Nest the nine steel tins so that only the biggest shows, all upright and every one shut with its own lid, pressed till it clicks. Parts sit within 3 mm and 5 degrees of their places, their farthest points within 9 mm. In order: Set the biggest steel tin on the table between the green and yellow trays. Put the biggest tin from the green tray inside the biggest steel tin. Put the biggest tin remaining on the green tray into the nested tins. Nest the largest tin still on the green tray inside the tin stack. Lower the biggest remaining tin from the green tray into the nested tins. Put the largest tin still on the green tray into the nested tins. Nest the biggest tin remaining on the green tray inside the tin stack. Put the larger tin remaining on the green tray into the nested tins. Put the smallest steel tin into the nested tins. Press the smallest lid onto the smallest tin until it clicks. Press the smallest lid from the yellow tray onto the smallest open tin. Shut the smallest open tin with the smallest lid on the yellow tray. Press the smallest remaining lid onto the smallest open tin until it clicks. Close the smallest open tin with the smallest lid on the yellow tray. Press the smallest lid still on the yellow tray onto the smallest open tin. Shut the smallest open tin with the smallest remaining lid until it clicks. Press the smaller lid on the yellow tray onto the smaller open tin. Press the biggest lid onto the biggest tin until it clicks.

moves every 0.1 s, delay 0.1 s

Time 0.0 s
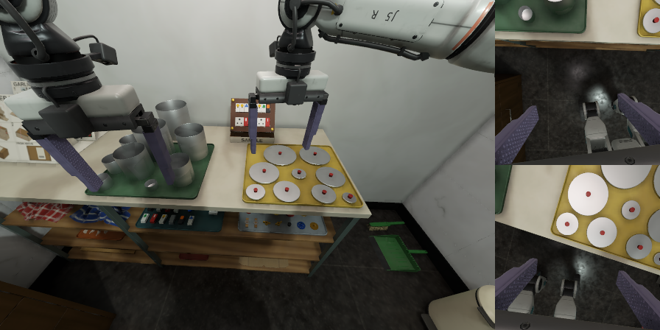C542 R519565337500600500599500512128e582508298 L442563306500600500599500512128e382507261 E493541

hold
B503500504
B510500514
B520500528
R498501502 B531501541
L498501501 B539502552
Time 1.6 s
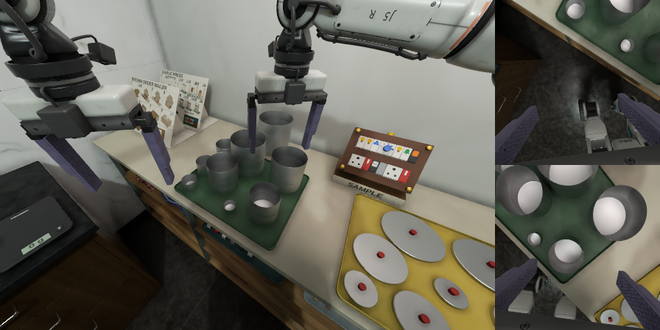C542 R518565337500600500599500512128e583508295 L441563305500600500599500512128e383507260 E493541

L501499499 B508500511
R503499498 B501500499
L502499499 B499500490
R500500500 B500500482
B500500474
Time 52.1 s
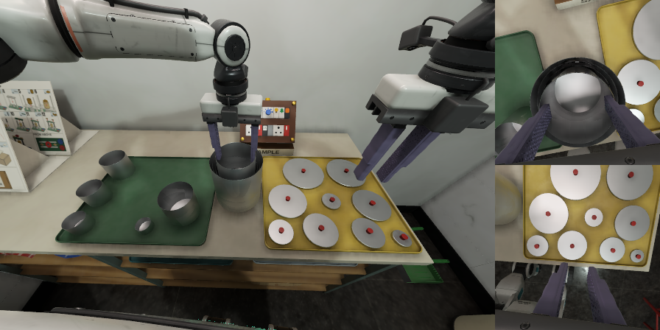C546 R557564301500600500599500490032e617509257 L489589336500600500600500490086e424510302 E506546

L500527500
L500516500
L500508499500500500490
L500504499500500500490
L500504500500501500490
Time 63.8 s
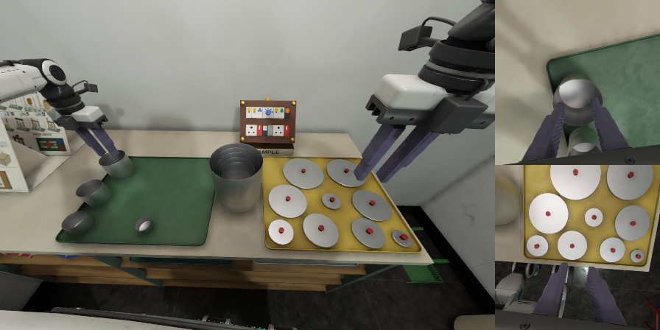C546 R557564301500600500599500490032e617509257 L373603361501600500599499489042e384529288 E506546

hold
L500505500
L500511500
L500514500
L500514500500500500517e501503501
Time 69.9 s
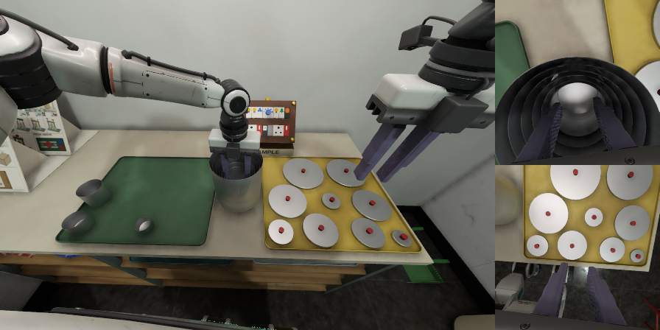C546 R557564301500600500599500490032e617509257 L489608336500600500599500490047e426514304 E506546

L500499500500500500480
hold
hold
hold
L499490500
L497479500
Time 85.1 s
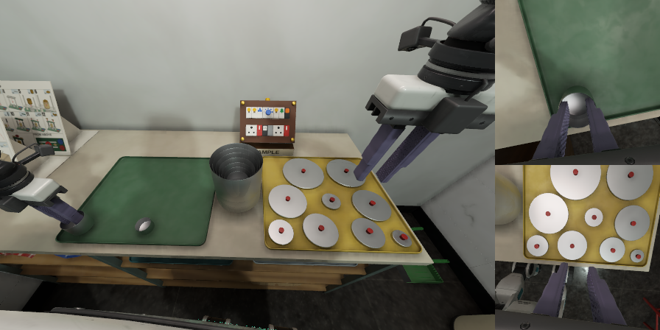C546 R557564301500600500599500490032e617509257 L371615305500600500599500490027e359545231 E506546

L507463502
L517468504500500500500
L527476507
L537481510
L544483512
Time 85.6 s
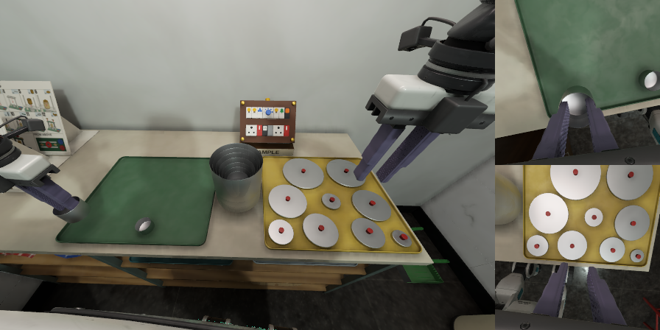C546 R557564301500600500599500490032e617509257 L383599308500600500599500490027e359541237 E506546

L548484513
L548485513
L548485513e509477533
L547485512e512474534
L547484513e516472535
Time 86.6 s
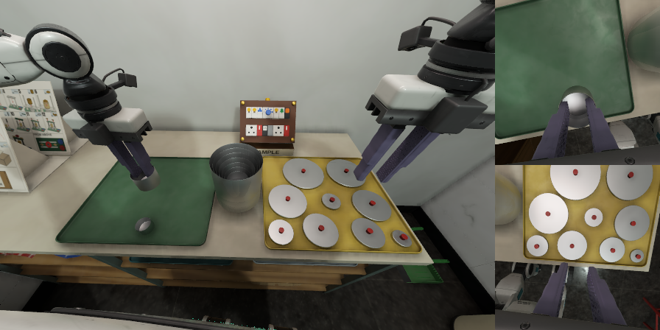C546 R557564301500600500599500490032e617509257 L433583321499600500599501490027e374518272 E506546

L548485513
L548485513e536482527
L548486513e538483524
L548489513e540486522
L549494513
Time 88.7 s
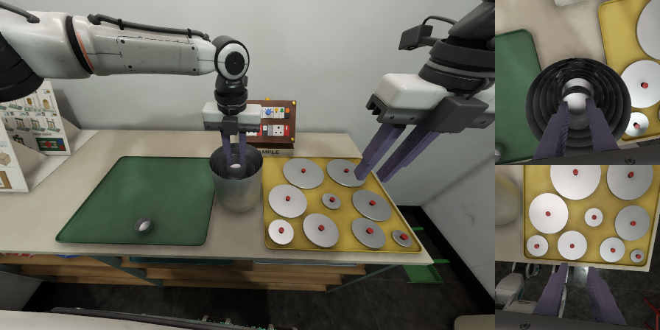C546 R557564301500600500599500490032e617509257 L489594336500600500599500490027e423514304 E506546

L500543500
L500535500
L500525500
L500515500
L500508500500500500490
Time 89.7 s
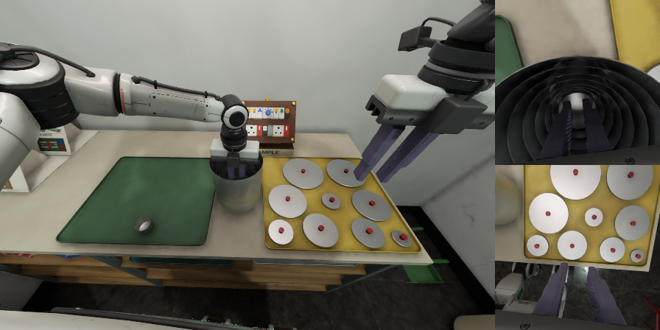C546 R557564301500600500599500490032e617509257 L489615336500600500600500490017e425523306 E506546

hold
hold
hold
L500491500
L499480499
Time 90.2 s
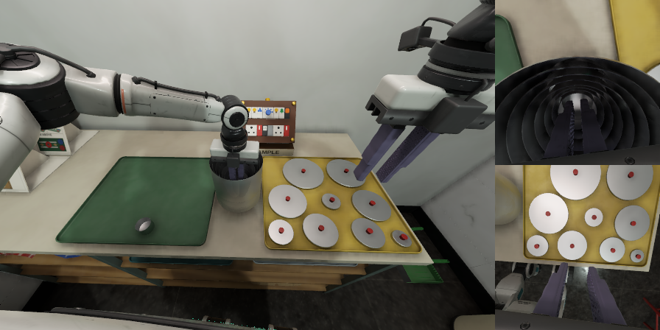C546 R557564301500600500599500490032e617509257 L489615336500600500600500490011e425523306 E506546

L495468498
L490460496
L486455494e483476489
L483455492e482475487
L482458491
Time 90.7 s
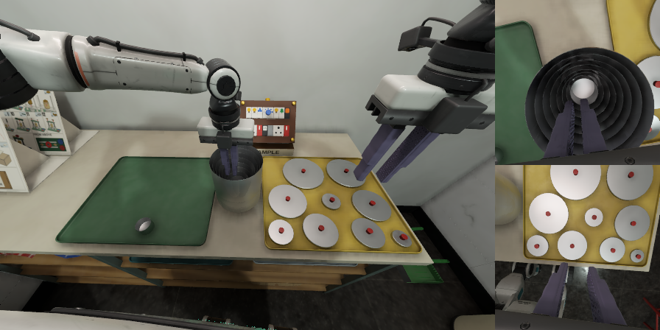C546 R557564301500600500599500490032e617509257 L483592333500600500599500490011e416511301 E506546

L481463490500500500489
L477475489
L471488486
L464500483
L459510481e463505480
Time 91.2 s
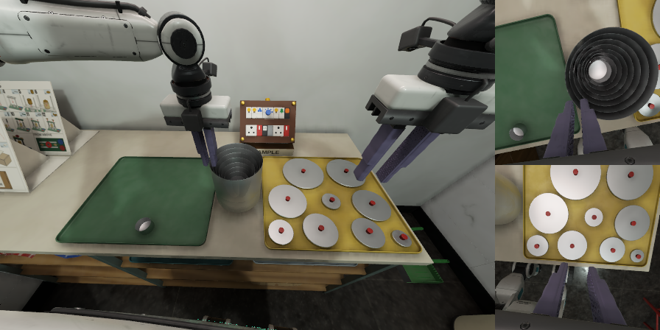C546 R557564301500600500599500490032e617509257 L469581326501600501599499490000e401508293 E506546

L459519481499500501500
L461524482
L462527482
L462527482
L462527482
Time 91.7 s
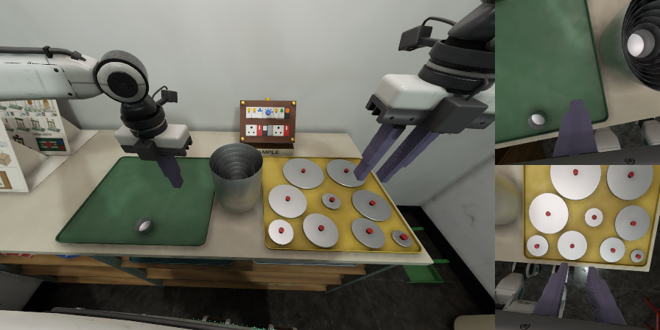C546 R557564301500600500599500490032e617509257 L447594316500600500599500490000e381516281 E506546

L462527482e470520470
L462527482e473520468
L463527482e475522466
L465527483
L468526485
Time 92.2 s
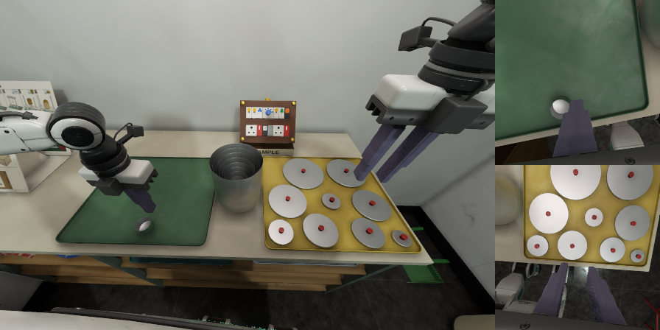C546 R557564301500600500599500490032e617509257 L426609306500600500599500490000e366529262 E506546

L477522489
L488517494
L495509498
hold
hold
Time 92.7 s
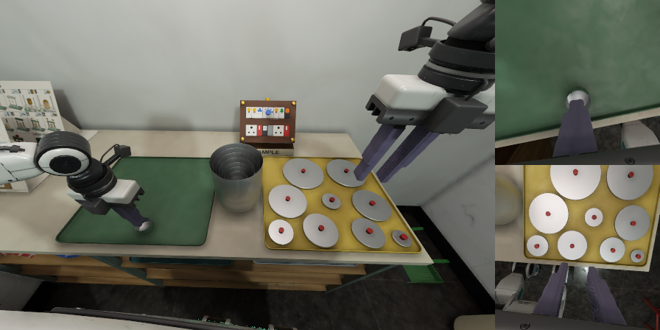C546 R557564301500600500599500490032e617509257 L419617303500600500599500490000e363533256 E506546

hold
L501505501
L502509502
L502510502
L501508500500500500513
L500505500
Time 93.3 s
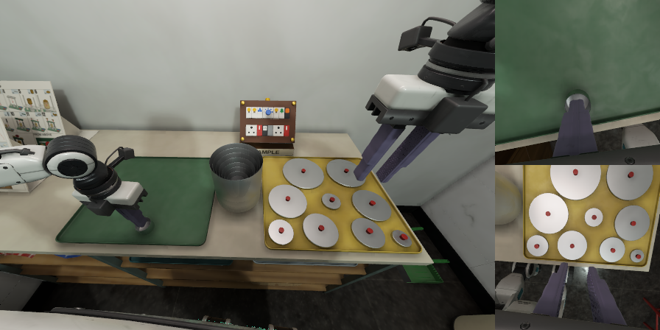C546 R557564301500600500599500490032e617509257 L420620304500600500599500490000e364533258 E506546

L500503500
hold
hold
hold
hold
L501492500
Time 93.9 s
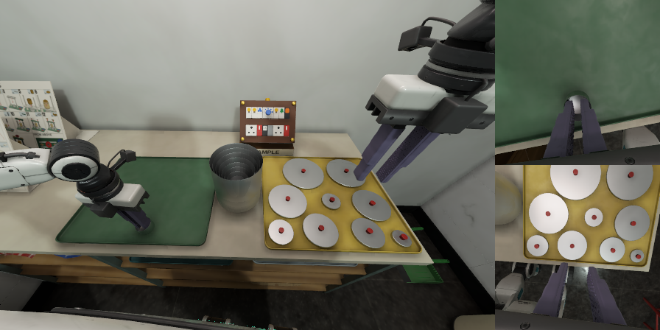C546 R557564301500600500599500490032e617509257 L420621304500600500599500490011e364534258 E506546

L503482502
L512472506
L521468510
L529467514
L534468516
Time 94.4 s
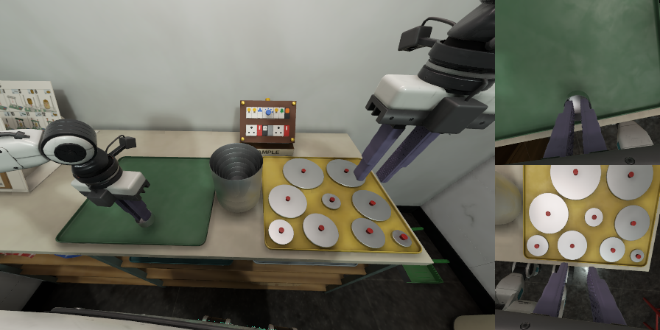C546 R557564301500600500599500490032e617509257 L425610306500600500599500490011e366530262 E506546

L536468517
L536469517
L537469517
L537468517
L536468517e530477522
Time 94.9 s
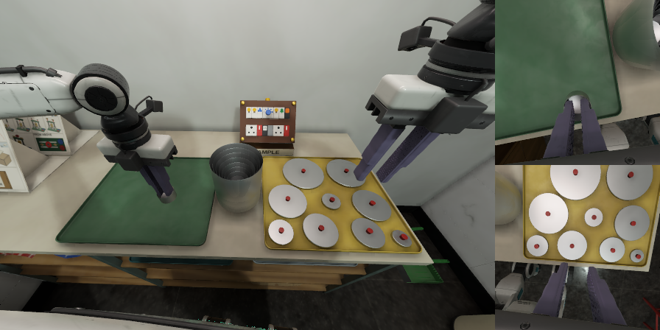C546 R557564301500600500599500490032e617509257 L445593315499600500599501490011e379518279 E506546

L536470517e532478520
L537473518e533482519
L538477518e535486519
L540486519e538490519
L543496520e542495520
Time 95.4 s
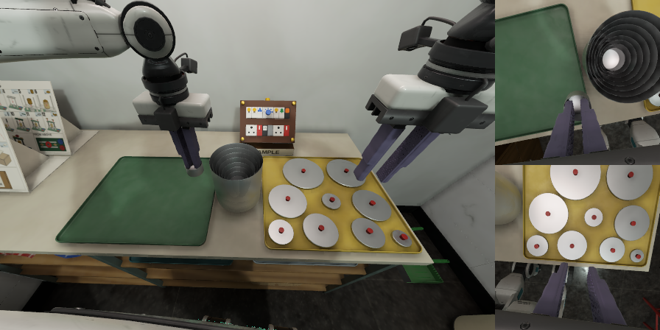C546 R557564301500600500599500490032e617509257 L467576326499600500599500490011e403507293 E506546

L544502521e542499518
L541503520
L531502515
L520501510
L509501505
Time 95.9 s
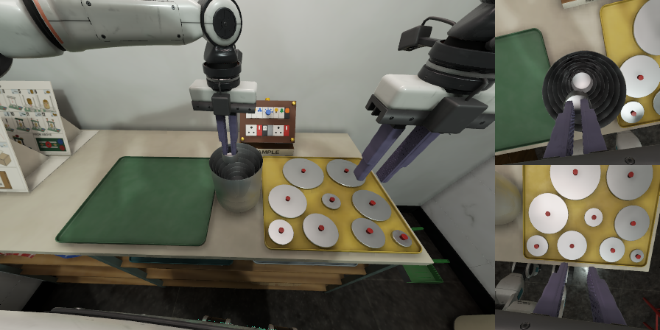C546 R557564301500600500599500490032e617509257 L488576335499600499599501490011e423507301 E506546

hold
hold
hold
L500509501
L500519501
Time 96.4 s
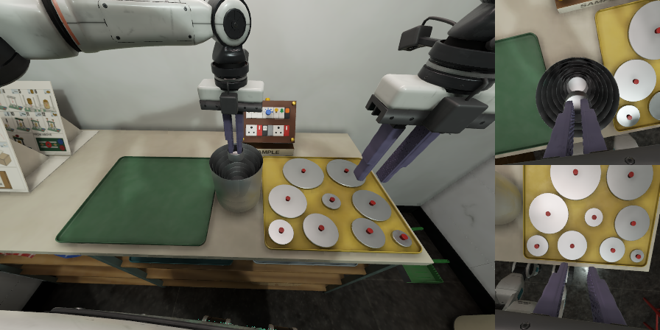C546 R557564301500600500599500490032e617509257 L490576336500600500599500490011e423507301 E506546

L500530500
L500539500e498515505
L500544500e499516505
L500544500e499518505
L500544500e502520506
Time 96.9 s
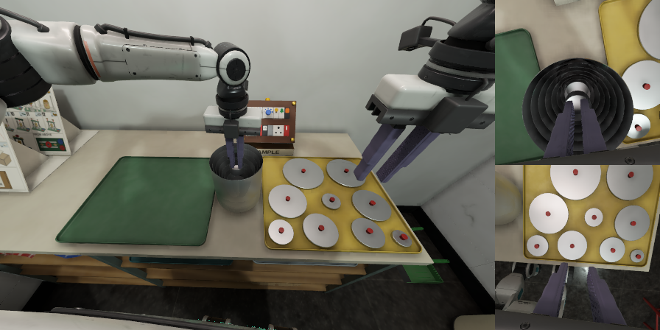C546 R557564301500600500599500490032e617509257 L490594336500600500599500490011e423515304 E506546

L500542500e502519505
L500534500
L500524500
L500514500
L500508500501500499494
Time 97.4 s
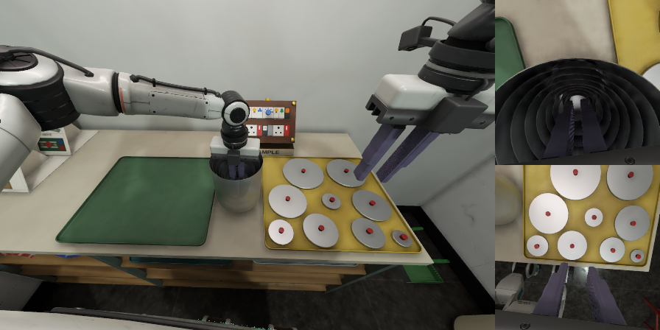C546 R557564301500600500599500490032e617509257 L489615336500600500599500490011e424525306 E506546

L500504500500500500494
L499503500500500500494
hold
hold
L500501500
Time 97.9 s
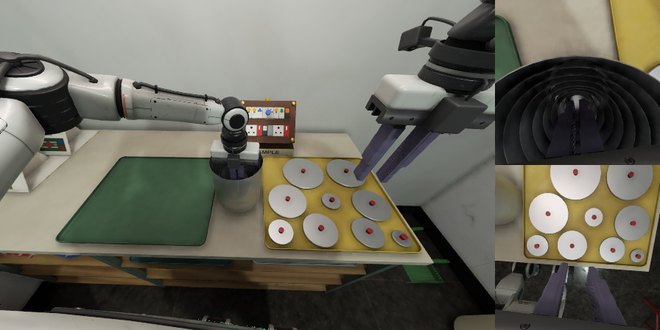C546 R557564301500600500599500490032e617509257 L489617336500600500599500490001e424526307 E506546

hold
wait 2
L500491500
L500480500
L500468500
L500459500e498478495
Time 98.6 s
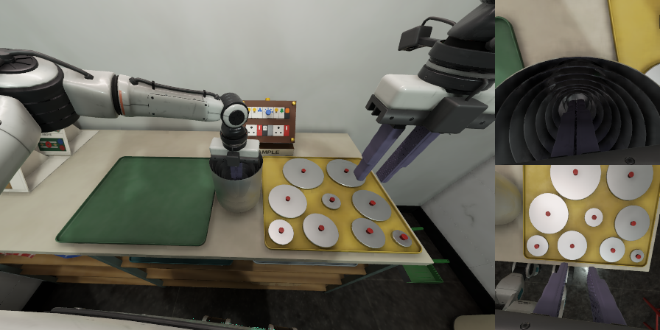C546 R557564301500600500599500490032e617509257 L489613336500600501599500490001e423524306 E506546

L500453500e500475494
L500451500e499477493
L499452499e499479493
L498454499500500500531e499481493
L492463497e494484492
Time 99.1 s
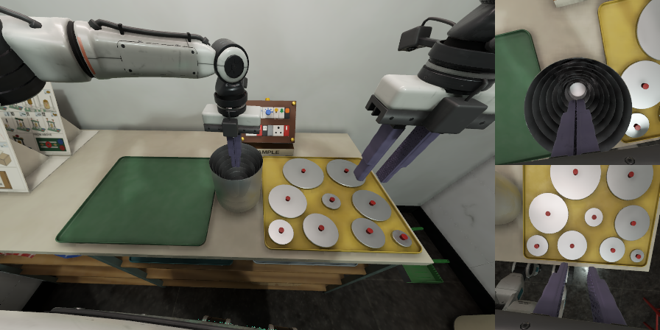C546 R557564301500600500599500490032e617509257 L489588336500600501599500490001e422512303 E506546

L484473494
L472482489
L462487485
L456490483
L455491482e460498479
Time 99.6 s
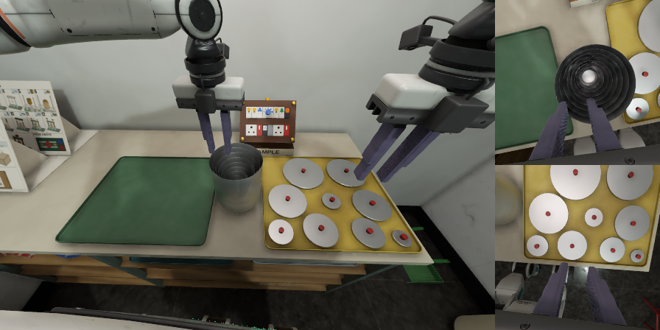C546 R557563301500600500599500490032e617509257 L475572330501600501599499490032e405506294 E506546

L455491482e461499476
L455490482499500501500e463503475
L455490483e465506474
L455491483e467508473
L456491483e469510472
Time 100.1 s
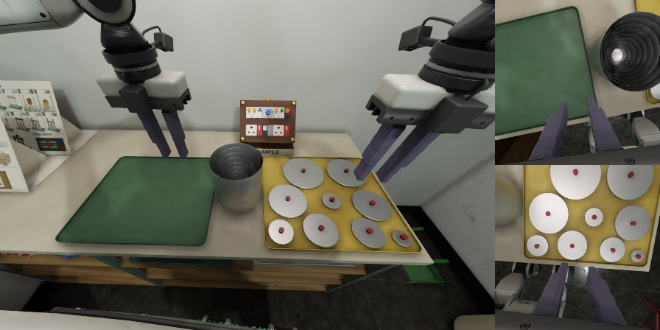C546 R557564301500600500599500490032e617509257 L453568322501600501599499490032e388507283 E506546

L460491484e474511474
L470494488e482509481
L480496493
L490498497
hold
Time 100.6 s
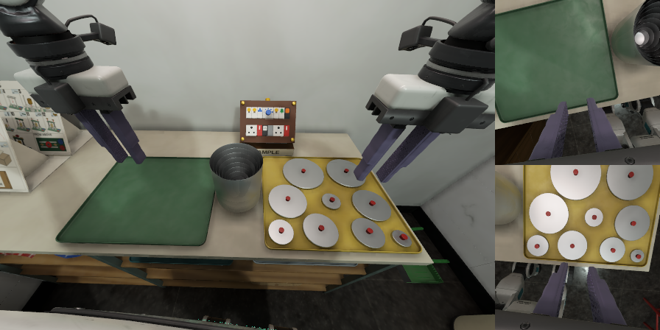C546 R557564301500600500599500490032e617509257 L433564314500600501599500490032e374513270 E506546

hold
hold
hold
R507506499
R515514498
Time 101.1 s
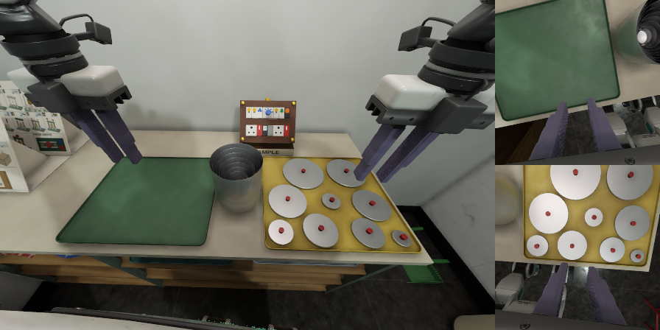C546 R558564301500600500599500490032e618510257 L433564314500600500599500490032e374513270 E506546

R524524497
R531531496
R536534495
R537535494
R537536495
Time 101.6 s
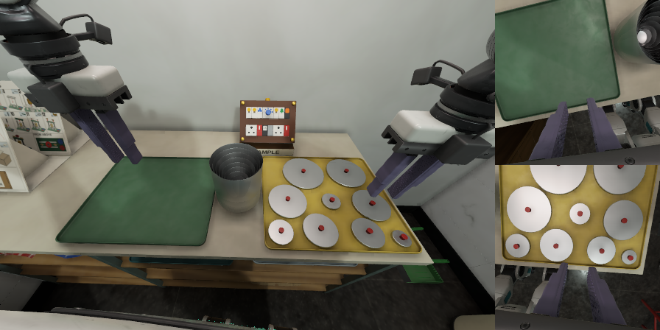C546 R573579299499600500599501490032e628522245 L433564314500600500599500490032e374513270 E506546

R537536495
R537535495
R537535495
R537535495
R537536495
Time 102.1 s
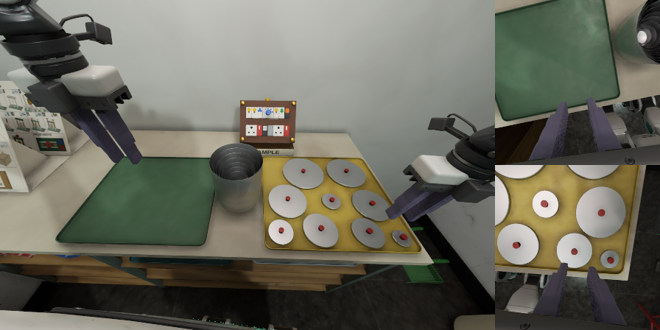C546 R592597296499600500599501490032e632532233 L433564314500600500599500490032e374513270 E506546

R535535496
R531533496
R522527497
R512519498
R505510500
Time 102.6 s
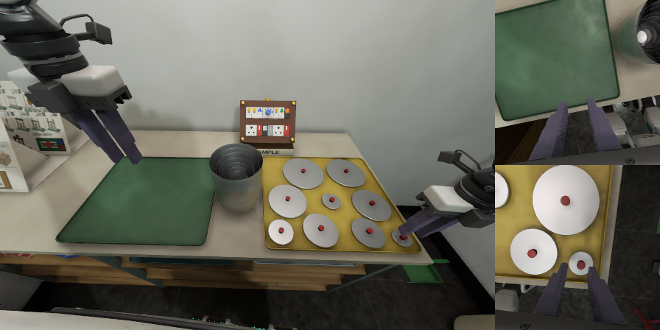C546 R609616294499600500599501490032e634537224 L433564314500600500599500490032e374513270 E506546

hold
hold
hold
hold
R499507500
R498515501
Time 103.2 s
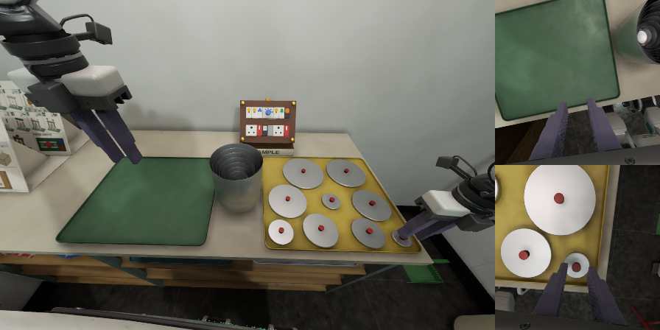C546 R610618294500600500599500490032e634538224 L433564314500600500599500490032e374513270 E506546

R499515501
R499511500500500499468
R500507500
R500504500
hold
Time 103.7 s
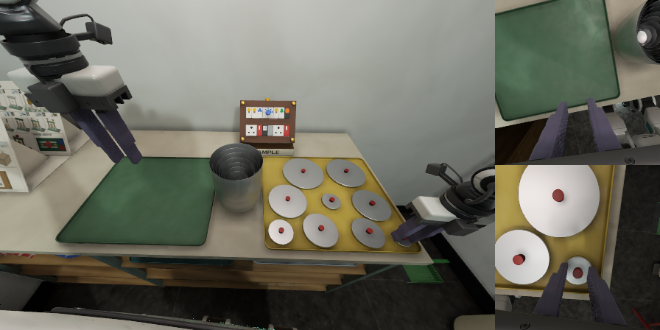C546 R610624294501600500599499490032e634538226 L433564314500600500599500490032e374513270 E506546

hold
R501503500500500500500
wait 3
R501493500
R500481500
R496469501
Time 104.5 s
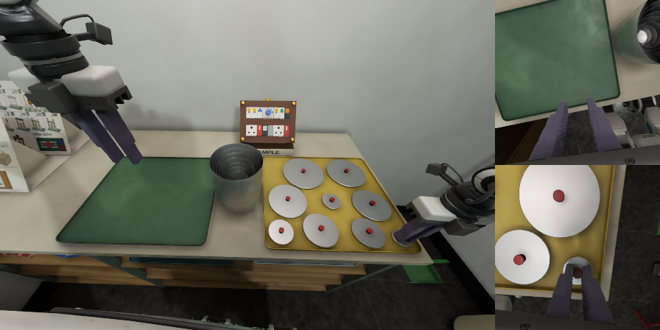C546 R610622294500600500599500490014e634538224 L433564314500600500599500490032e374513270 E506546

R491463503e500491502 Le500500500
R480468507
R468476511
R459482514
R453484516 L500500500
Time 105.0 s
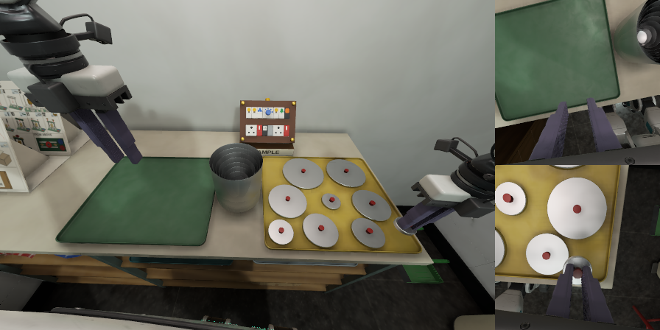C546 R599606298501600500599499490014e632532233 L433564314500600500599500490032e374513270 E506546

R451485516
R451485517e485483539
R451484517e480482541
R451484517e478484539
R451484516e474484538
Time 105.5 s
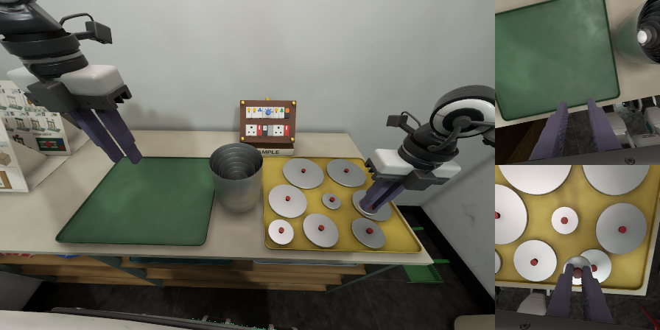C546 R575598306501600500599499490014e625525252 L433564314500600500599500490032e374513270 E506546

R451484517
R451484517
R451485516
R452484516
R452484517e461488527
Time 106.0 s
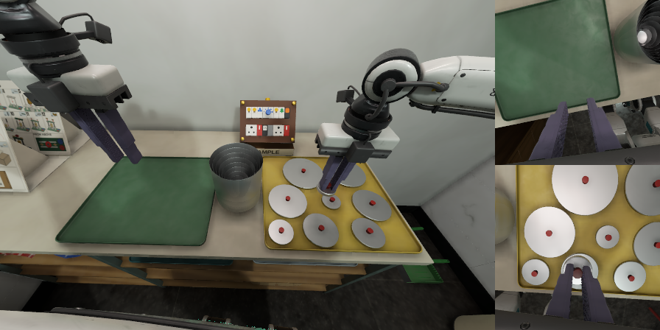C546 R547589316501600500599499490014e608518272 L433564314500600500599500490032e374513270 E506546

R451484517e459488524
R451485517e457491522
R451485517e455492519
R452486516e454494516
R453489516e454497513
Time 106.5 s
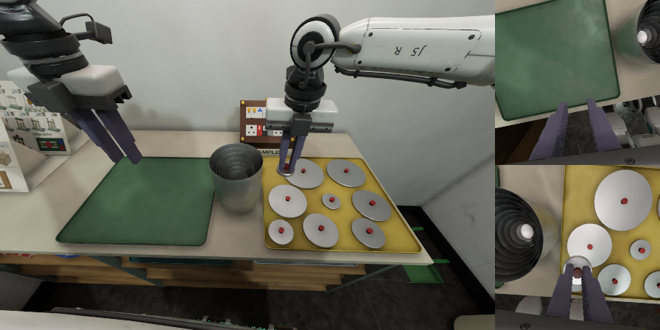C546 R520581325501600500599499490014e584512286 L433564314500600500599500490032e374513270 E506546

R456494515e455500510
R464505513e464504507
R473517510
R478532508
R480544508
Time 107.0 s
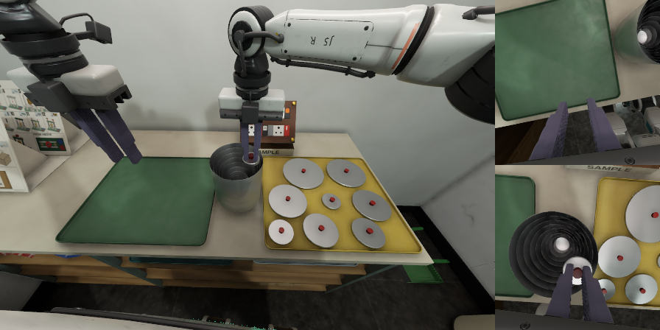C546 R499581332501600500599499490014e562514292 L433564314500600500599500490032e375513270 E506546

R482548507
R485545505
R490536503
R495524502
R498512501
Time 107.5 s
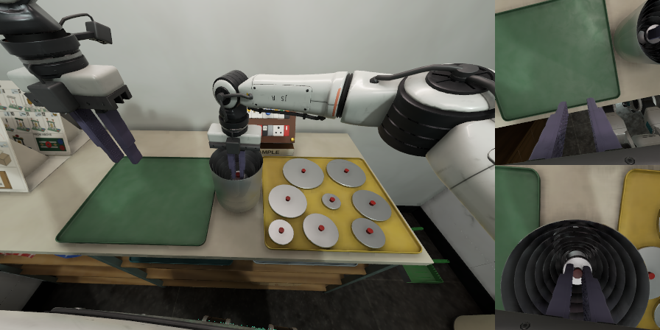C546 R490605335501600500599499490014e552528295 L433564314500600500599500490032e374513270 E506546

hold
hold
hold
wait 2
R501504500
R501509500
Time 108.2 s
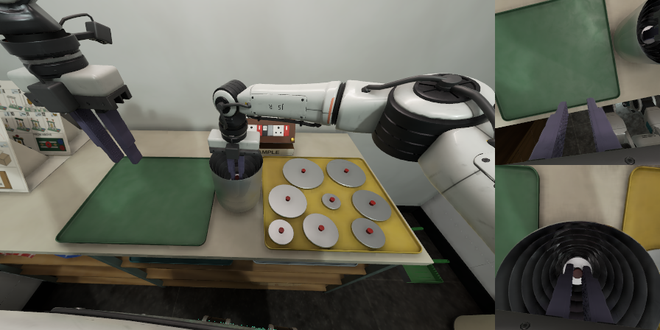C546 R489607336500600500599500490014e552529295 L433564314500600500599500490032e374513270 E506546

R501511500
R500511500
R500510500
R500508500
hold
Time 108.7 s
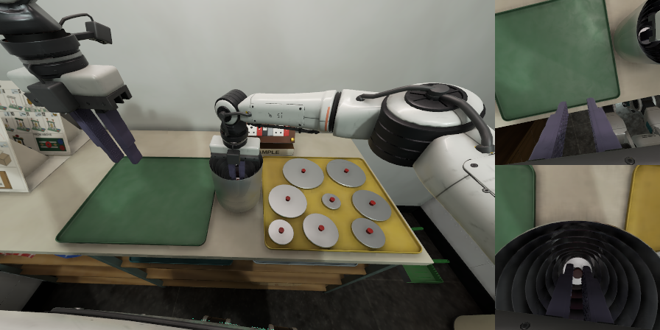C546 R490613336500600500599500490014e552531296 L433564314500600500599500490032e374513270 E506546

hold
hold
R500505500
R501511500
R502514499
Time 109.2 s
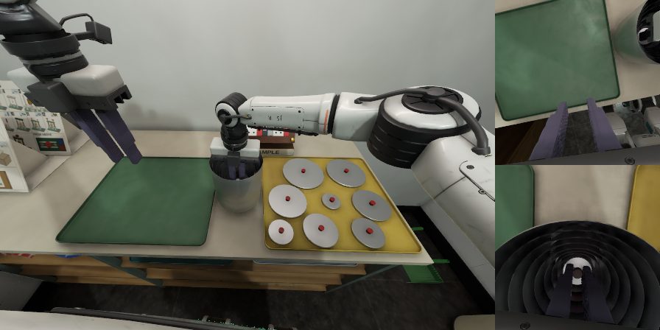C546 R490614336500600500599500490014e552532296 L433564314500600500599500490032e374513270 E506546

R502518499
R502518499
R502516499
R501508499
R500501499499499499510
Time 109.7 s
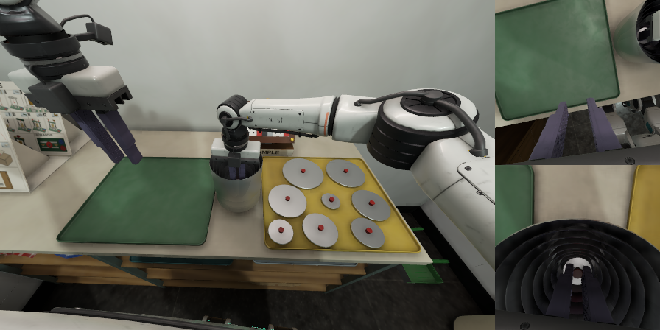C546 R490615336500600501599500490014e552533296 L433564314500600501599500490032e374513271 E506546

R500499499499499500508
hold
hold
hold
hold
